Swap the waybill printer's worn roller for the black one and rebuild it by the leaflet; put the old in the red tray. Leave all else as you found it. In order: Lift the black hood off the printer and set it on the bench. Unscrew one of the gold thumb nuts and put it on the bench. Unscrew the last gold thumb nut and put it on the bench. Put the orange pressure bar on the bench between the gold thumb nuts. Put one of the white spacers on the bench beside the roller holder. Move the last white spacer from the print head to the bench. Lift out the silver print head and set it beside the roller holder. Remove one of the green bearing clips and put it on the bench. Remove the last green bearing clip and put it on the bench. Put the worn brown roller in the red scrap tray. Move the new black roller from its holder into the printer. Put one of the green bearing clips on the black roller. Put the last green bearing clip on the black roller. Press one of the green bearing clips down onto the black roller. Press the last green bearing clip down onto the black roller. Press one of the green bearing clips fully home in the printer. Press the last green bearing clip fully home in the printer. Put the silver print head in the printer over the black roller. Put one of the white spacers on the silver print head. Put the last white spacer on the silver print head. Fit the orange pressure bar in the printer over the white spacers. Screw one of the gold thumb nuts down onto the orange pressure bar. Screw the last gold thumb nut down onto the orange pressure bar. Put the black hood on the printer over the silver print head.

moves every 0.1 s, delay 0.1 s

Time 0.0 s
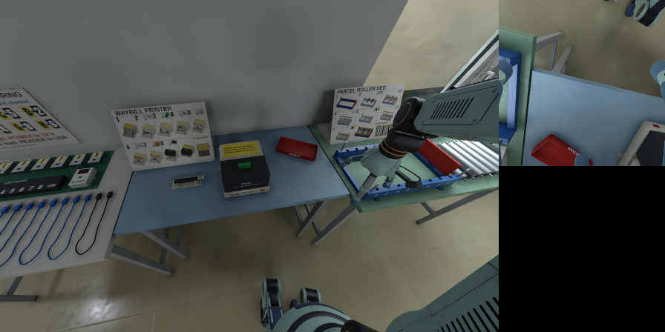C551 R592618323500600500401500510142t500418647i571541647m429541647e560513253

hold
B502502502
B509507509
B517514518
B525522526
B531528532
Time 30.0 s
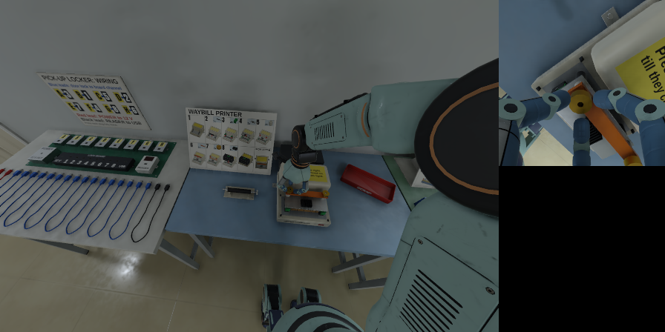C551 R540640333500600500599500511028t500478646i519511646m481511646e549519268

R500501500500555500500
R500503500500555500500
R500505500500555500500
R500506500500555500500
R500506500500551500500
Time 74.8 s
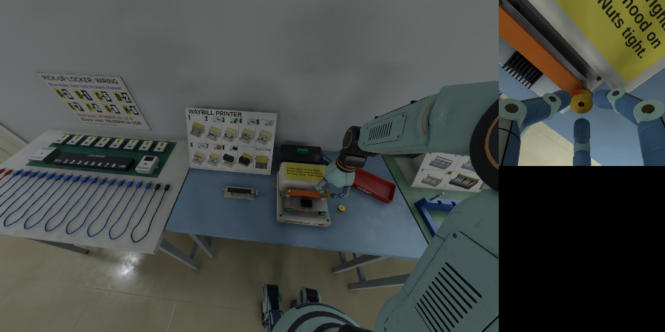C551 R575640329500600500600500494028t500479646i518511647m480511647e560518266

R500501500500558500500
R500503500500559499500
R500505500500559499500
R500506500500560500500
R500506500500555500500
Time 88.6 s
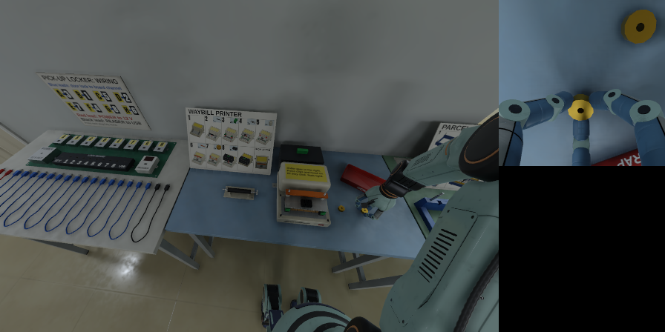C551 R623670321499600500512500599020t500481646i515508646m484508646e588538282

hold
R500501501t500508497
hold
R500500500
Rt500497501i502501500m498501500
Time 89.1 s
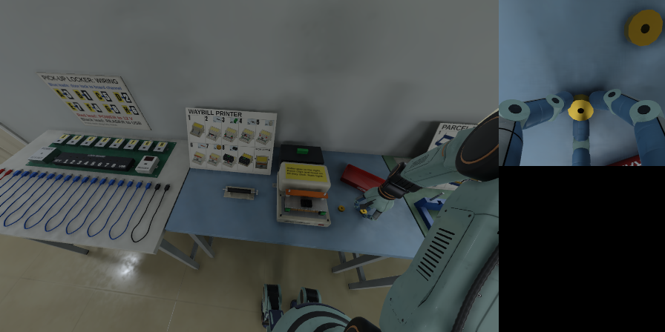C551 R623671322500600500511500599021t500482646i516508646m483509646e588539282

Rt500494501m497502500
Ri503501500
Rm497501500
Rt500501500i503502500m496502501
Rt500503499i503503500m496503500
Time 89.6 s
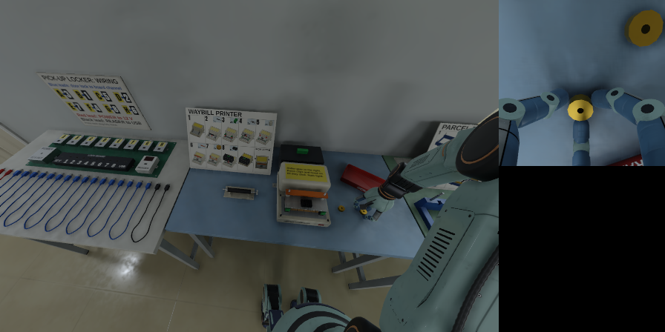C551 R623671321500600500511500599029t500476647i519510646m479511646e588538282

Ri503503501m496503501
Ri504503501m496503501
Rt500501500i504503501m495503501
Ri504502500
Ri504502500m496503500
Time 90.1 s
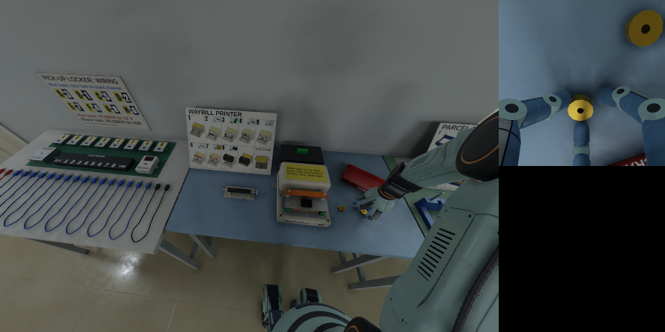C551 R623671321500600500511500599037t500479646i524514647m473515648e588538282

Ri504502500m496503500
Ri504503500m496503500
R500499500i506504500m494504500
R500491500i506504500m494503500
R499480500i507504500m494503500
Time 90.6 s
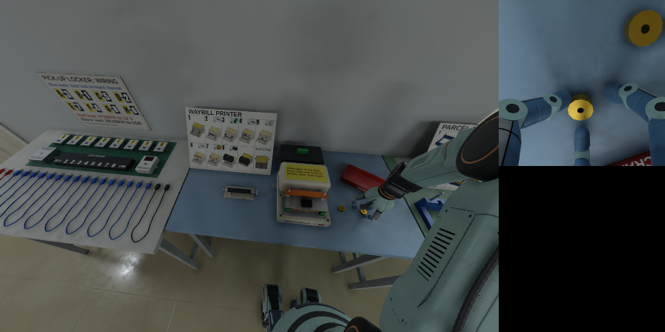C551 R623670321500600500511500599048t500479647i531518647m466520648e588538281

R496466500i507504500m494503500
R490456501i507504500m494504500
R477457502i507504500m494504499
R465462503i507504500m494503499
R456469505i506503499m495503499
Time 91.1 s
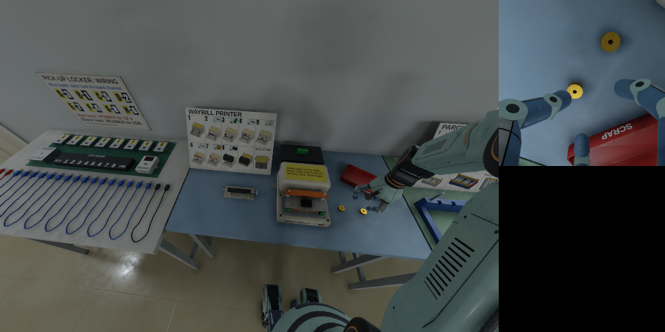C551 R614649323500600500511500599062t500479647i541524647m458524647e576525272

R452475505i505502499
R451481505
R449485505
R447489506
R447492506
